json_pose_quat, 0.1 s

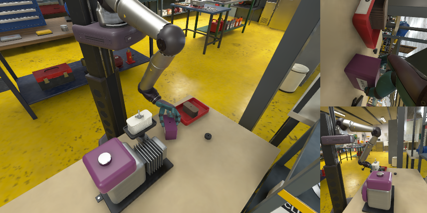R 398 -93 58, 46 -68 -58, 83 56 0, 54, tips 15 12 124, 24 81 125, 6 80 125, -9 40 62, -21 39 56. Base. Camera 589 -616 674, -32 67 -67, 90 44 1
{"arm": {"position": [0.398, -0.093, 0.058], "rotation": [0.405, 0.415, 0.785, -0.216], "gripper": 0.054, "thumb": [0.015, 0.012, 0.124], "index": [0.024, 0.081, 0.125], "middle": [0.006, 0.080, 0.125], "ring": [-0.009, 0.040, 0.062], "little": [-0.021, 0.039, 0.056]}, "base": [0.000, 0.000, 0.000]}

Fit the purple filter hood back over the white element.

{"arm": {"position": [0.398, -0.093, 0.077], "rotation": [0.406, 0.417, 0.784, -0.216], "gripper": 0.039, "thumb": [0.016, 0.034, 0.121], "index": [0.023, 0.068, 0.124], "middle": [0.006, 0.069, 0.123], "ring": [-0.010, 0.040, 0.059], "little": [-0.021, 0.040, 0.055]}}
